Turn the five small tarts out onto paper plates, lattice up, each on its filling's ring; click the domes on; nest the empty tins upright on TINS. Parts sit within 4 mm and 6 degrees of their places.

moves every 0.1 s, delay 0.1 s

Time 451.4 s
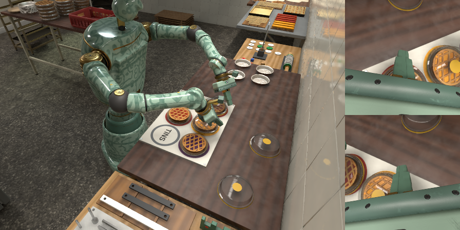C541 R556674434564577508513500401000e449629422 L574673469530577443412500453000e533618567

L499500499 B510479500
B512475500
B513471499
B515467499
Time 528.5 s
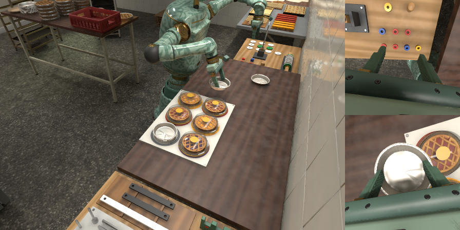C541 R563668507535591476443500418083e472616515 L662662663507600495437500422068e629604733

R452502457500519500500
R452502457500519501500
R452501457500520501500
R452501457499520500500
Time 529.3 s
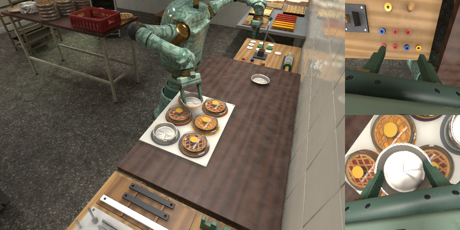C541 R521670470516591461407500463083e455601532 L662662663507600495437500422068e629604733

R453502459500519500500e498503501
R455501461500518501500
R458501463499517501500
R465501469499514501500
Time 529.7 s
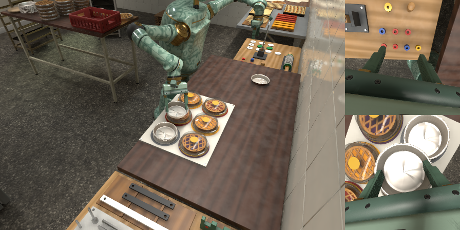C541 R500670453505591458401500490083e455602532 L662662663507600495437500422068e629604733

R472501476500511500500
R481500484500508500500
R489500490500505501500
R496500495
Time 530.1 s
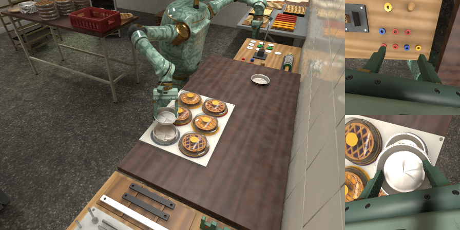C541 R491671446499591458400500502083e457603530 L661662663507600495437500422068e629604733

hold
hold
hold
hold
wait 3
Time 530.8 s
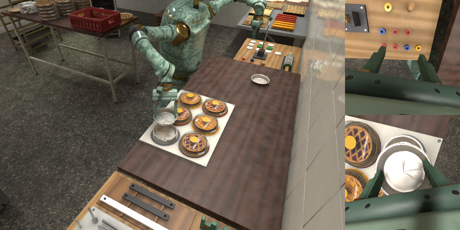C541 R491671445499591458400500503083e457603529 L662662663507600495437500422068e629604733

R500501493
R499503486
R498508481
R498514479
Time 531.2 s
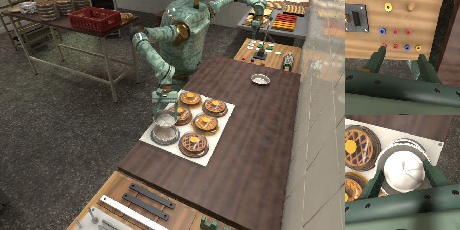C541 R491672440499591458400500502083e460606526 L662662663507600495437500422068e629604733

R499520485
R499523494499501500500
R500521499
R500518500
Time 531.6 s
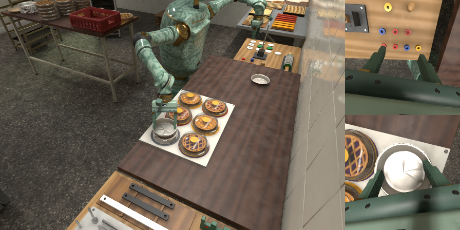C541 R490682436498591458400500503083e462610522 L662662663507600495437500422068e629604733

R500512500
R500506500
hold
hold
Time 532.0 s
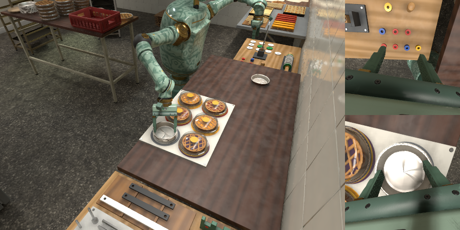C541 R490685436498591458400500503083e463611522 L662662664507600495437500422068e629604733

R499501500500500500490
R499501500500500500490
R500500500500500500493
R500499500500500499495
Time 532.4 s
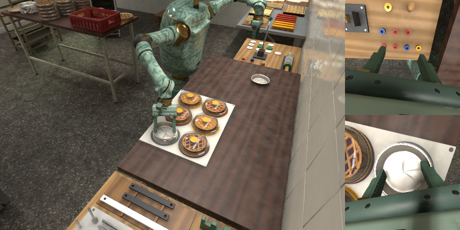C541 R490685436498591458400500503066e463612522 L662662663507600495437500422068e629604733

hold
hold
hold
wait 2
R500496501
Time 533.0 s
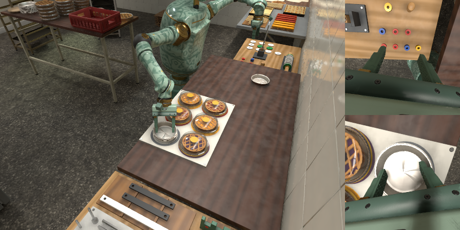C541 R490685436499591458400500503068e463612522 L662662663507600495437500422068e629604733

R500491501e497501502
R501485501500499501500
R503480503500498500500
R510479509500496500500
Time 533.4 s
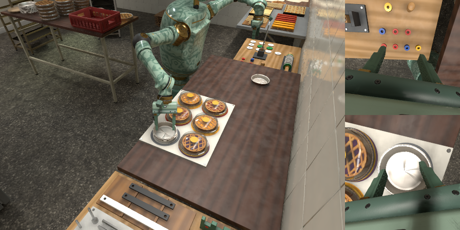C541 R491679436499591458400500502068e462610523 L662662663507600495437500422068e629604733

R520481516500493500500
R532487524500489500500
R541492531500486500500
R547495536500484500500
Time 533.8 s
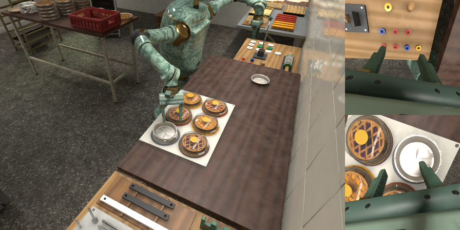C541 R504673446505591458401500487068e460606526 L662662663507600495437500422068e629604733

R551497539500483500500e499499501
R552498540500482500500e501503498
R552498540501482500500
R552497541501482499500
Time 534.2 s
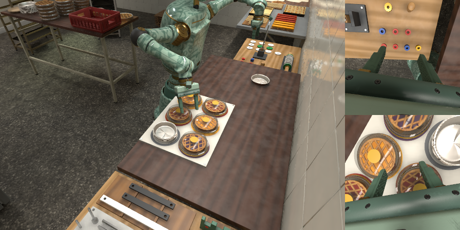C541 R526672462515591460408499462068e460606525 L661662663507600495437500422068e629604733

R553497541501481499500
R552497541500481500500
R552498541500482500500
R551498540500482499500
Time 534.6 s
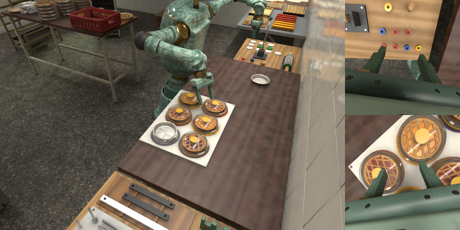C541 R549671480526591466422499438068e467611519 L662662663507600495437500422068e629604733

R551498540501482499500
R551498541501482500500
R551499540500482500500
R551500540500482499500e547542484
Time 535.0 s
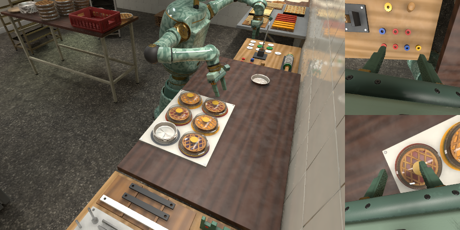C541 R572670497534591475442499419068e481627510 L662662663507600495437500422068e629604733

R551501541500483499500e552536489
R551501541500482499500
R550502541500482500500
R550502541500482500500
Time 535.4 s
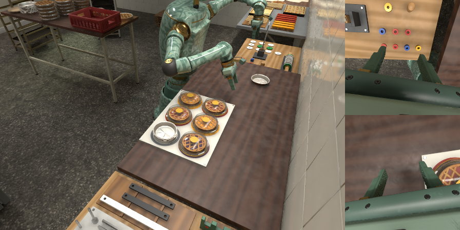C541 R595671514539591485465500406068e505641506 L661662663507600495438500422068e629604733

R550502541500482499500
R550502541500482499500
R550502541500483499500
R550502541500483500500
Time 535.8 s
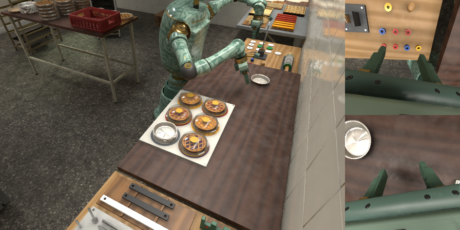C541 R617672532542591496492499400068e530645510 L662662663507600495437500422068e629604733

R549502541500482499500
R547503539500483499500
R543506536501484499500
R536511530501487499500
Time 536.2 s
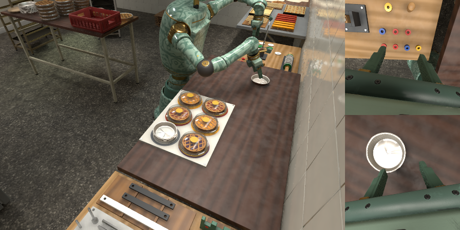C541 R638674549541591507518499402068e551645520 L662662663507600495437500422068e629604733

R528517523500490499500
R519520514500494499500
R511521508501496499500e506514510
R505517503e502513506
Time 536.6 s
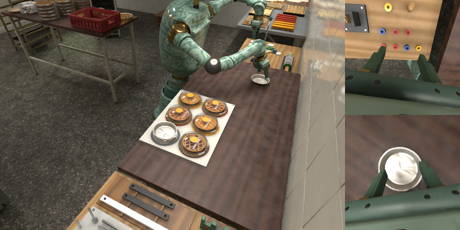C541 R647682556540591512529500404068e558649527 L662662664507600495437500422068e629604733

R502511501e500508503
R500505500500500500500e500504502
hold
hold
